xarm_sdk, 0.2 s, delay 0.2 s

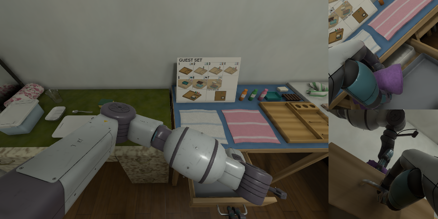R 290 -296 673, 97 1 -23, 23 -1 97, 0, tips 21 51 152, 29 64 154, 6 62 153. L 439 -288 782, 4 0 -100, -97 24 -4, 26, tips 21 -34 154, 30 -81 155, 6 -80 154. Base. Head 0 46. Camera 215 0 1398, 70 0 -72, 0 -100 0
right.set_servo_cartesian([290.4, -295.5, 672.6, 103.4, -0.5, 90.6])
right.set_gripper_position(0)
right.move_thumb(21.1, 50.9, 152.4)
right.move_index(29.0, 64.2, 154.3)
right.move_middle(6.1, 61.6, 152.7)
left.set_servo_cartesian([438.8, -287.9, 781.9, -177.9, 0.5, -104.1])
left.set_gripper_position(186)
left.move_thumb(21.2, -34.1, 153.6)
left.move_index(30.1, -80.9, 154.5)
left.move_middle(5.6, -80.2, 154.2)
base.move(0.0, 0.0, 0.0)
head.move(-0.1, 45.8)

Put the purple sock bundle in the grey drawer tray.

right.set_servo_cartesian([289.6, -295.7, 673.2, 103.4, -0.5, 90.6])
right.set_gripper_position(2)
right.move_thumb(23.4, 65.7, 147.3)
right.move_index(29.3, 52.8, 149.7)
right.move_middle(6.4, 59.6, 151.2)
left.set_servo_cartesian([439.8, -287.1, 709.7, -178.7, 0.0, -104.2])
left.set_gripper_position(167)
left.move_thumb(21.4, -36.2, 152.8)
left.move_index(30.0, -79.1, 154.0)
left.move_middle(5.6, -79.0, 153.9)
